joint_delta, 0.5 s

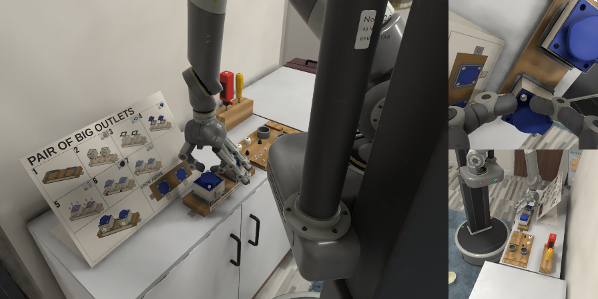R joints -60 38 -18 125 30 23 113, 383 316 89, 0 0 -100, -29 -96 0, 15, tips 0 -20 158, 30 117 164, 0 18 160, -30 116 164. Torso joints 781. Base. Camera -335 336 674, 81 -8 -58, -10 -99 -1

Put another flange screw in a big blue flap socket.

R557470485506461528452499t500500500i500508493m500500500r500508493 B500500500
